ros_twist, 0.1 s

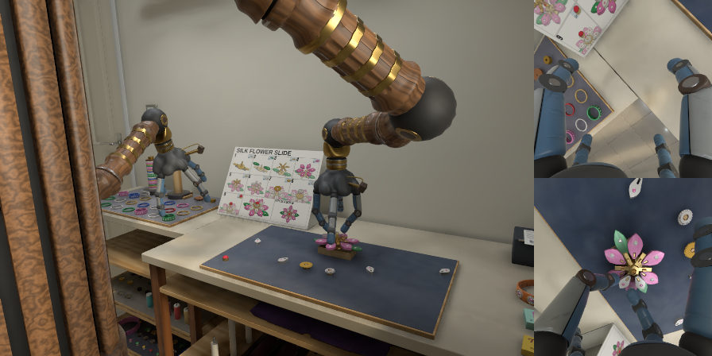R 679 -187 83, 0 0 -100, -30 95 0, 24, tips 0 -22 179, 141 0 161, 0 22 179, -142 0 161. L 582 354 144, 34 0 -94, 0 -100 0, 195, tips 0 110 179, 110 0 179, 0 -110 179, -110 0 179. Base. Camera -298 -603 470, 81 55 -21, 55 -83 -4

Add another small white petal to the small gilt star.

right_twist: {linear: {x: -0.036, y: -0.054, z: 0.084}, angular: {x: 0.00, y: 0.00, z: 0.05}}
right_gripper: {position: 0.024}
right_thumb: {thumb_x: 0.000, thumb_y: 0.000, thumb_z: 0.000}
right_index: {index_x: 0.010, index_y: 0.000, index_z: -0.006}
right_middle: {middle_x: 0.000, middle_y: 0.000, middle_z: 0.000}
right_ring: {ring_x: -0.012, ring_y: 0.000, ring_z: -0.010}
left_twist: {linear: {x: 0.000, y: 0.000, z: 0.000}, angular: {x: 0.00, y: 0.00, z: 0.00}}
left_gripper: {position: 0.195}
left_thumb: {thumb_x: 0.000, thumb_y: 0.000, thumb_z: 0.000}
left_index: {index_x: 0.000, index_y: 0.000, index_z: 0.000}
left_middle: {middle_x: 0.000, middle_y: 0.000, middle_z: 0.000}
left_ring: {ring_x: 0.000, ring_y: 0.000, ring_z: 0.000}
cmd_vel: {linear: {x: 0.000, y: 0.000}, angular: {z: 0.00}}
